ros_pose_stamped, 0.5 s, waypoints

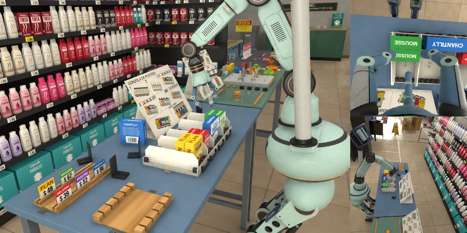R 326 84 158, -33 -4 -94, 33 93 -15, 62, tips 0 -39 146, 34 18 146, -35 20 147. Base. Camera -217 1225 565, 50 -79 -35, -85 -53 -3
pose: {position: {x: 0.3258, y: 0.0836, z: 0.1581}, orientation: {x: -0.176, y: -0.970, z: 0.050, w: 0.162}}
gripper: {position: 0.0621}
thumb: {thumb_x: 0.0000, thumb_y: -0.0388, thumb_z: 0.1463}
index: {index_x: 0.0336, index_y: 0.0181, index_z: 0.1462}
middle: {middle_x: -0.0350, middle_y: 0.0199, middle_z: 0.1469}
base: {forward: 0.0000, left: 0.0000, turn_left: 0.000}

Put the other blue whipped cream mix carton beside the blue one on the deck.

pose: {position: {x: 0.4046, y: 0.1862, z: 0.1600}, orientation: {x: 0.136, y: -0.988, z: -0.007, w: 0.070}}
gripper: {position: 0.0649}
thumb: {thumb_x: 0.0000, thumb_y: -0.0400, thumb_z: 0.1462}
index: {index_x: 0.0349, index_y: 0.0202, index_z: 0.1460}
middle: {middle_x: -0.0351, middle_y: 0.0204, middle_z: 0.1464}
base: {forward: 0.0000, left: 0.0001, turn_left: 0.000}
